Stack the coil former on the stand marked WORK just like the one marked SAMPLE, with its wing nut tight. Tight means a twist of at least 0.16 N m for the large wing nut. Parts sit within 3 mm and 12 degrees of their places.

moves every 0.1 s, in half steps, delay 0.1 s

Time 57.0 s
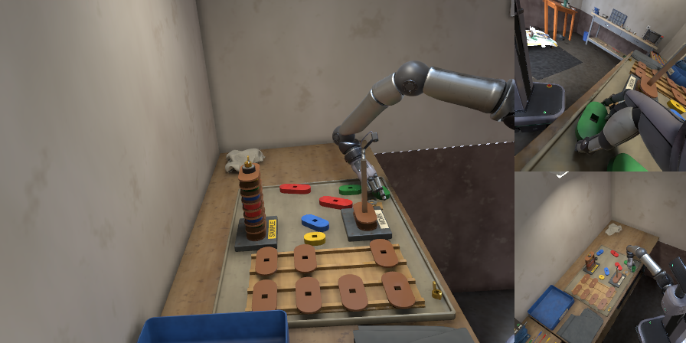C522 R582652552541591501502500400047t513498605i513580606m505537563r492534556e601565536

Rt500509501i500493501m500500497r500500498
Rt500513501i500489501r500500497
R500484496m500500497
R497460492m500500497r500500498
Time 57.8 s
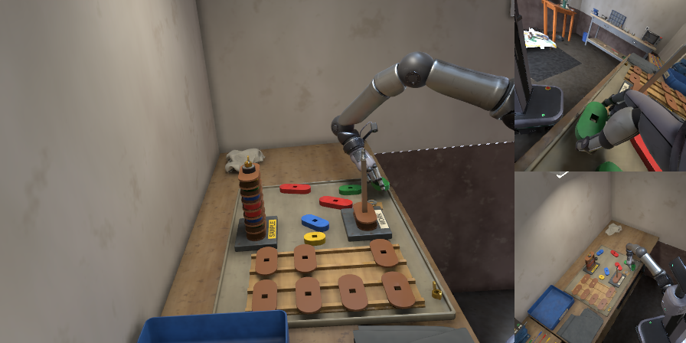C522 R581641550541591501501500400045t513500605i512579606m505537556r492534551e602559533

R478370452500508500500i501490501m500500498r500500498e522432450
R475370446498510500500e526436454
R475372444498510500500e528442455
R475374442500512500500t500510501m500501498r500501498e530448457
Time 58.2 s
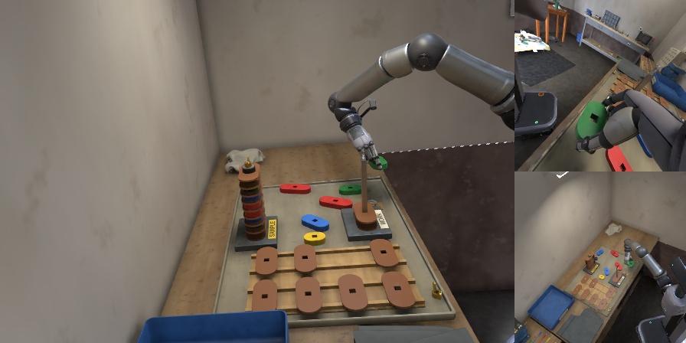C522 R577621542540592499497500400045t513500605i513579606m505537554r492534549e605547525

R472376438500510500500e531454459
R470378432500510500500e529460461
R467386425500510500500e523468462
R462398415498510500500r500501499e517476460
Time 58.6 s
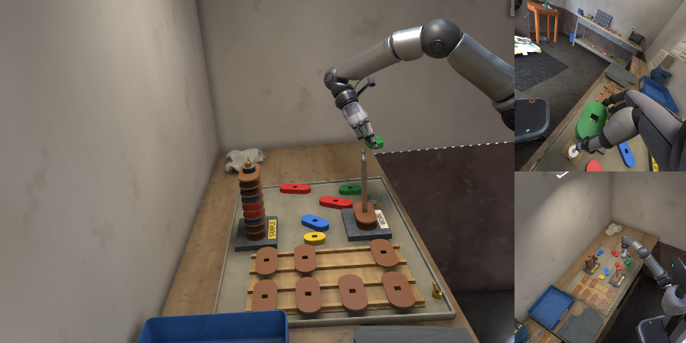C522 R572602533540592497491501400046t512500605i513579606m505538553r492535547e610539518

R455422404498510500500e511482469
R450456394500510500500e504492476
R453490398e494504476
R460516415500506500500
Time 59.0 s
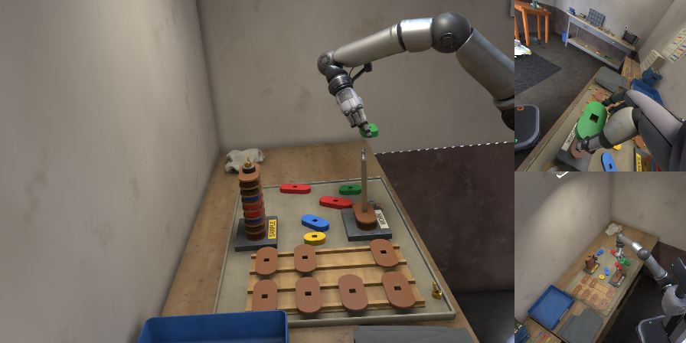C522 R565590518540592495486500401046t512500605i513579606m505538553r492536546e613536512

R473524440
R485518465498502500500
hold
hold
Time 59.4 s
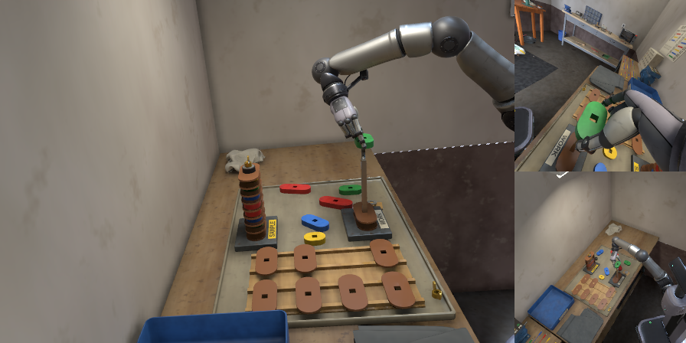C522 R560593508540591494484500401046t512500605i513579606m505538553r492536546e611538509

hold
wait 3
R504498502
hold
hold
